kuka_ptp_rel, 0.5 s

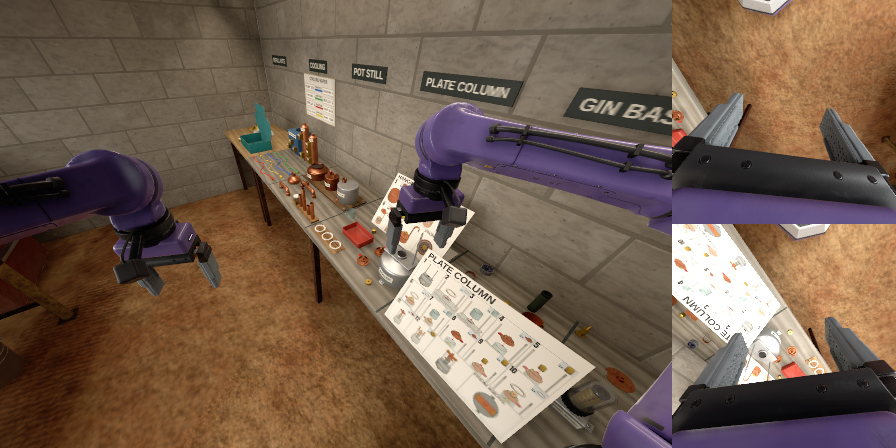R joints 153 49 50 108 -15 -112 82, 432 -227 476, 0 0 -100, 0 100 0, 94. L joints 152 47 45 111 -20 -103 78, 438 224 439, 0 0 -100, 0 100 0, 94. Torso joints 824. Base. Head -9 39. Camera 135 -12 791, 77 -13 -63, -16 -99 0

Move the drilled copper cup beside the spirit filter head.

R: PTP_REL {A1 0.09, A2 0.00, A3 0.01, A4 0.09, A5 0.04, A6 0.00, A7 0.08}
L: PTP_REL {A1 0.11, A2 0.12, A3 -0.03, A4 0.12, A5 -0.01, A6 -0.03, A7 0.04}
SET_base({forward 100.4, left -16.0, turn_left -18.82})
